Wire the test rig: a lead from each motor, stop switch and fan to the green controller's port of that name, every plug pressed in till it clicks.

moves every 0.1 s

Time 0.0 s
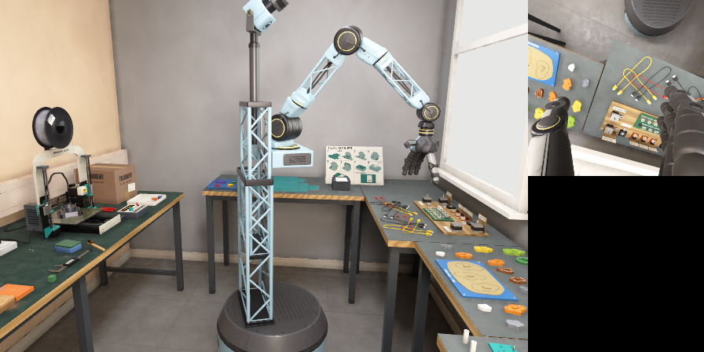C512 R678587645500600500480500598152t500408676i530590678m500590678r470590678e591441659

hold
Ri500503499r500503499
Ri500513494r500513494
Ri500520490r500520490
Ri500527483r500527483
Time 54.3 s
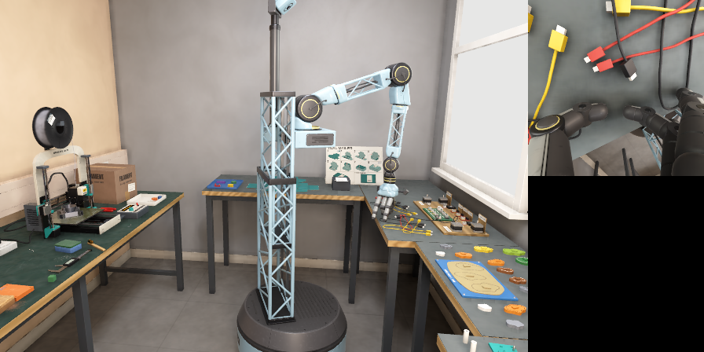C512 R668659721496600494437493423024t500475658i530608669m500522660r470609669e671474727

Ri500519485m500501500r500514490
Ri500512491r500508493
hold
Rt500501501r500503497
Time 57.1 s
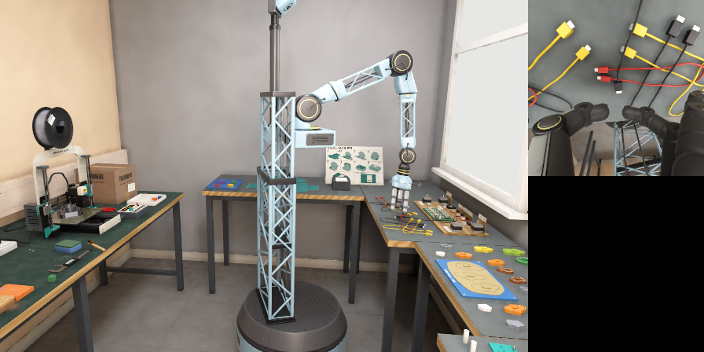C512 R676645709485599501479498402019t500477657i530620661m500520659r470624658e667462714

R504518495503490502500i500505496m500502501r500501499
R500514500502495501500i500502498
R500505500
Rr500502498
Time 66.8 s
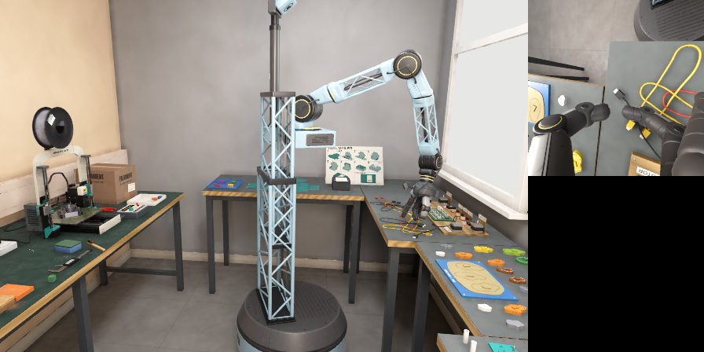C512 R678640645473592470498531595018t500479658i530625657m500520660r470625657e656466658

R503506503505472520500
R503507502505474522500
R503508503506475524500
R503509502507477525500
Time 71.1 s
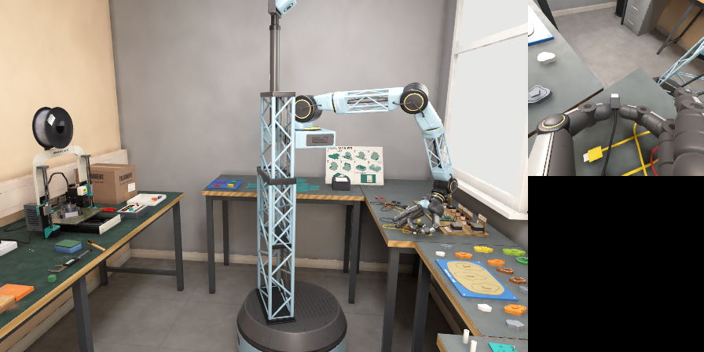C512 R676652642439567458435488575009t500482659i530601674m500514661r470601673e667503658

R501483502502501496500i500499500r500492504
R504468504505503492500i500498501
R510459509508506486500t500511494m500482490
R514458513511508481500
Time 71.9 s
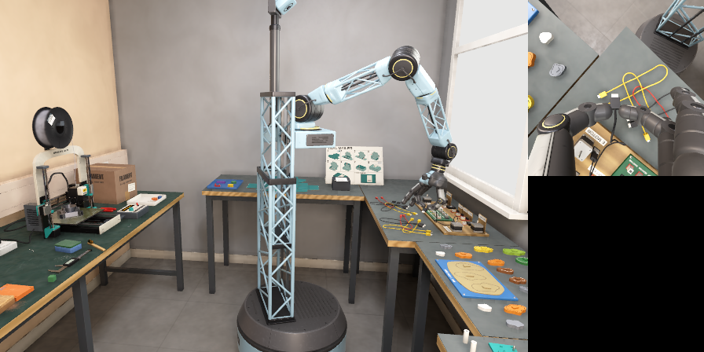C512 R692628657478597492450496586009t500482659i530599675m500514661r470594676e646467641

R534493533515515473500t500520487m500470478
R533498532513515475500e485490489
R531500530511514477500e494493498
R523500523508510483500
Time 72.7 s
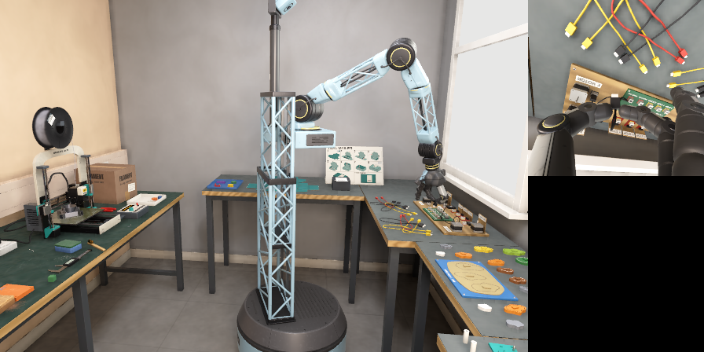C512 R712627677526595514475493597009t500482659i530599675m500514661r470594676e645457648

R513500512503505492500
R514500514502505492500e523492553
R513500513501506493500e522495552
R514499513501506492500e519498547
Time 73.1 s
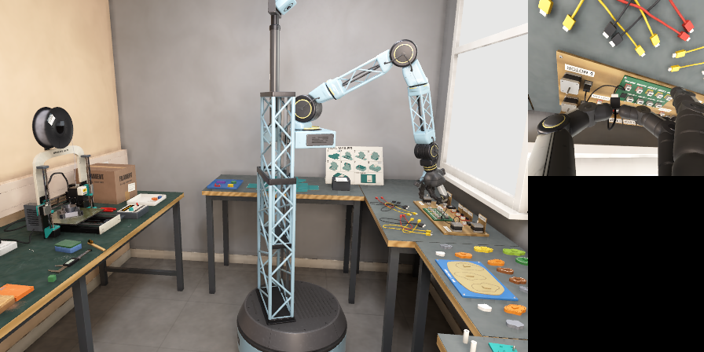C512 R718627683538591515482491598009t500482659i530599675m500514661r470594676e654454668

R515500514501505492500e515501538
R514501513501505492500e513504531
R517501517501507491500e513507530
R523502524501508489500e516511537
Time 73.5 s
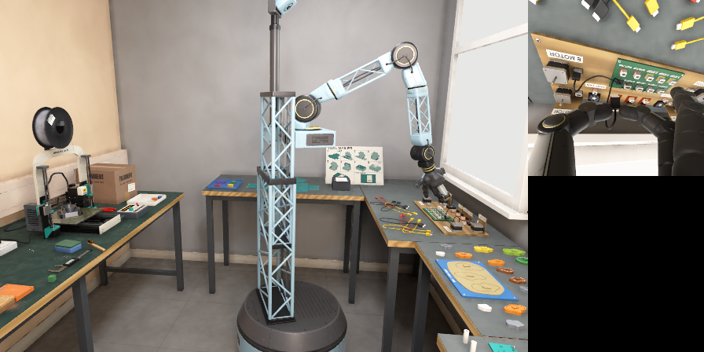C512 R725627689550585513490491599009t500482659i530599675m500514661r470594676e660455682

R527504528500509488500e518516547
R528513530500510488500e521524553
R527525529499510488500e524538554
R519532521499507490500
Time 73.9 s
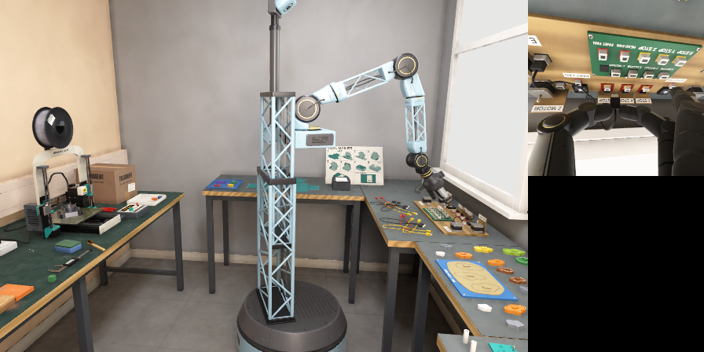C512 R737635701565576505502491600009t500482659i530599675m500514661r470594676e668466701

R508532510499503495500
R501522501
R499510500
Rt500516489i500498500m500474482r500498501
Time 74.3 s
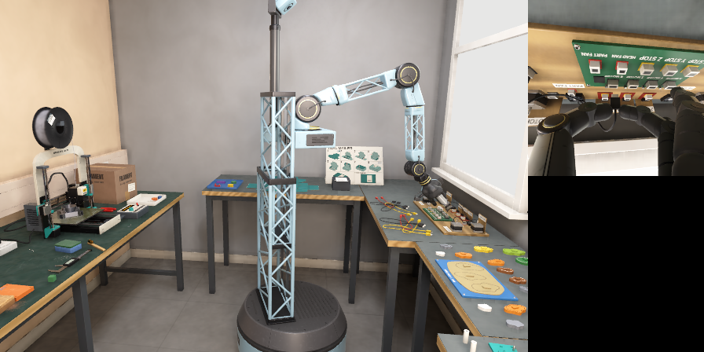C512 R738642702567574504504492600009t500482659i530598675m500514661r470594676e673476707

Rt500513492i500496502m500479487r500495502
Rt500510494i500496502m500484491
Ri500496501r500499500
R500504499i500499500r500502499
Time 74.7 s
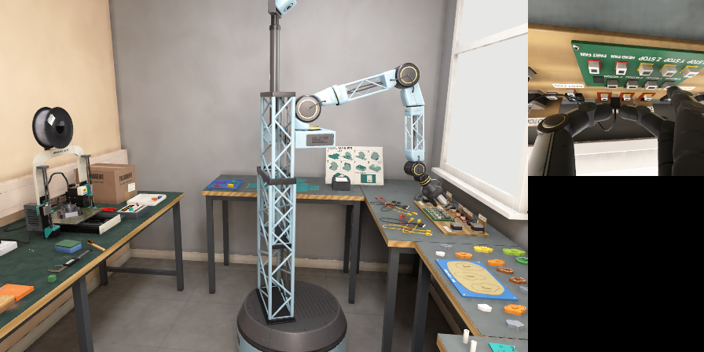C512 R738642702567574504504492600009t500482659i530593677m500514661r470591678e673476707

R501510498499501500500
R501510497
R500505499499501499500r500502499
hold
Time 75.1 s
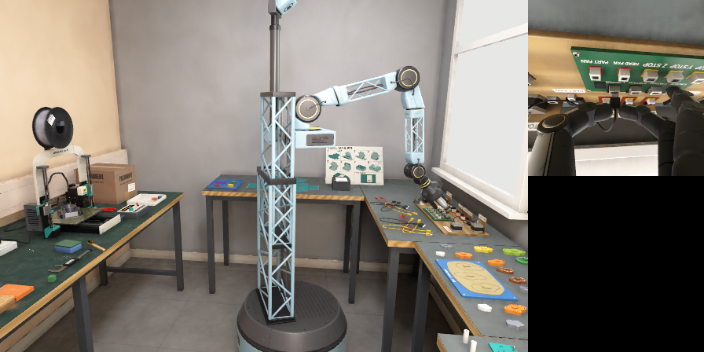C512 R738645702568574502505493600009t500482659i530594677m500514661r470593677e674480708

hold
hold
hold
R500500500498501501500
R500501501497503501500
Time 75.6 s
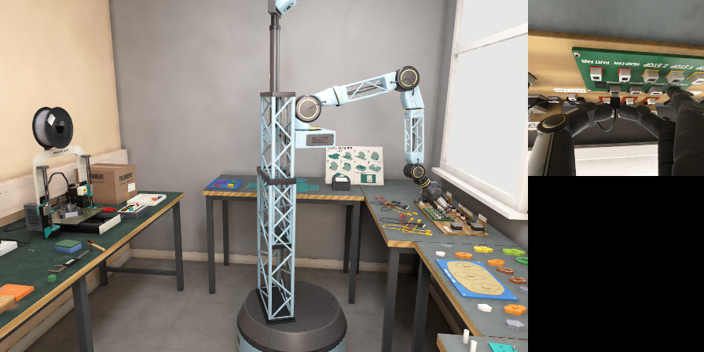C512 R738645701567574501505494600009t500482659i530594677m500514661r470594676e674480710

Rt500511493m500483489r500501500
R500502500t500510494m500484491
R500503499
R500504500
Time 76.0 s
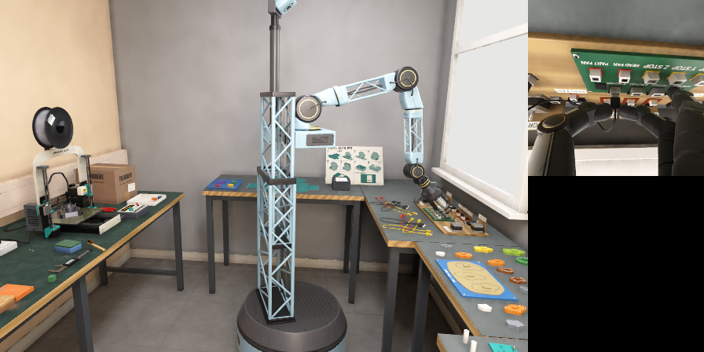C512 R739646701567574498508496600009t500482659i530594677m500514661r470595676e674480713

Rt500511493m500482489
Rt500513492m500480487
R500503500t500514491m500477485
Rt500516490m500474483
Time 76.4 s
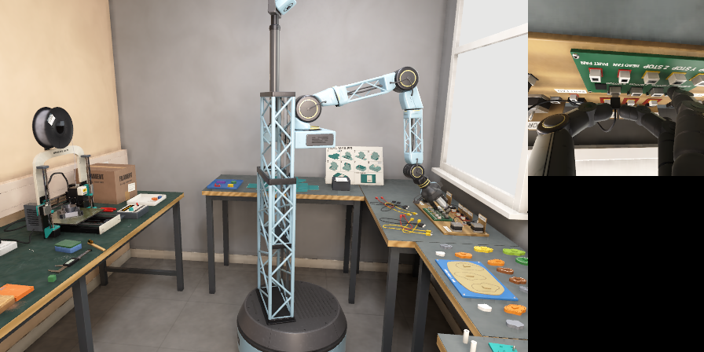C512 R738646702567574498508496600009t500482659i530594677m500514661r470595676e674481713

Rt500519488m500471480
R500500500t500519487m500470478
R500497500
R501496500t500518488m500472480r500499500
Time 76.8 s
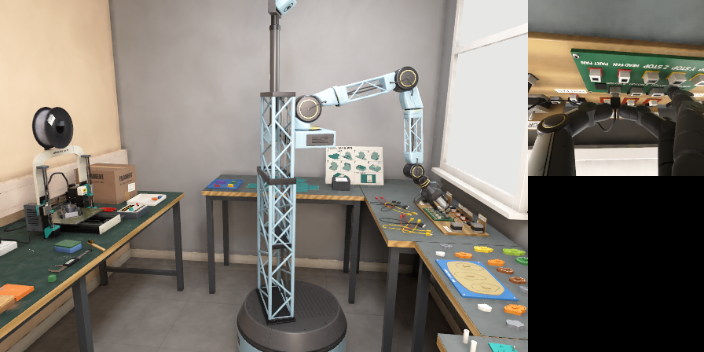C512 R738646702567574498508496600009t500482659i530594677m500514661r470595676e674480713

R500496500t500515490i500497501m500476484r500496501
Rt500512493i500495502m500481489r500494502
Rt500510494i500497501m500484491r500497501
Ri500501500r500501500
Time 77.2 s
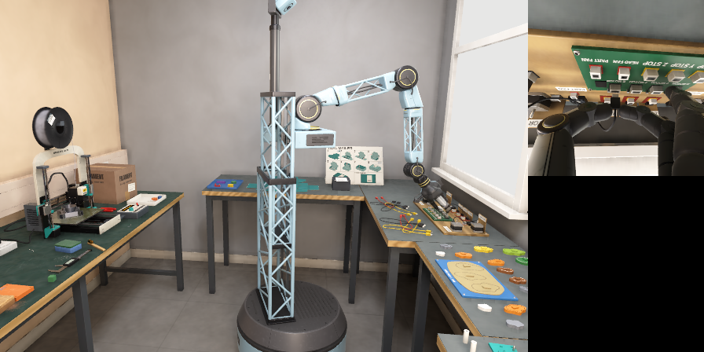C512 R738645702567574498508496600009t500482659i530592678m500514661r470591677e674479713

Rr500503499
hold
R500501500500501501500i500502499r500502499
R500502499501501501500
R500503499501501500500
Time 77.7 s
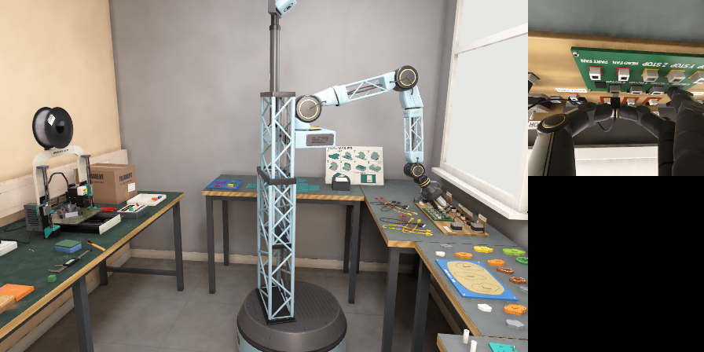C512 R738645701566575498509495600009t500482659i530594677m500514661r470593676e674479713

hold
R500503501
R499503501
R499503500
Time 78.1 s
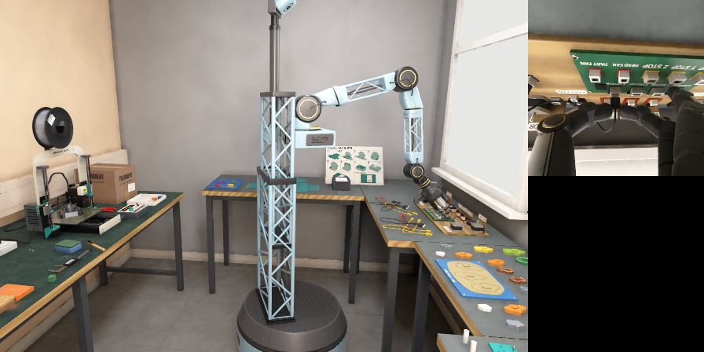C512 R738646701567574498509495599009t500482659i530594677m500514661r470594676e674480713

Rt500512493m500481489r500501500
Rt500514491m500478486
Rt500515490m500476484
Rt500518488m500472480
R500500500t500519487m500470478
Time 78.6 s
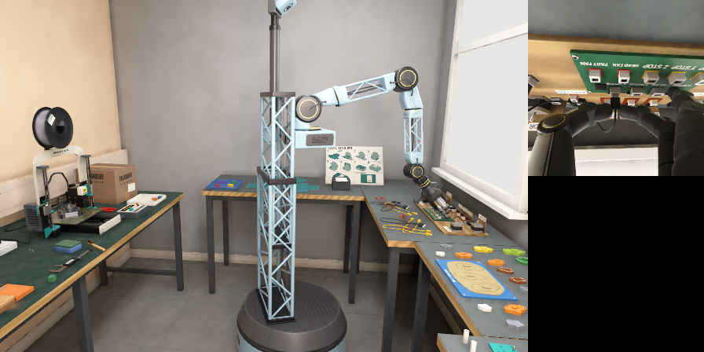C512 R738646701567574498509495599009t500482659i530594677m500514661r470595676e674480713

R500497500
R500497500t500518488m500471480r500499500
R499498500t500515490i500497501m500476484r500496501
Rt500512493i500495502m500481489r500494502
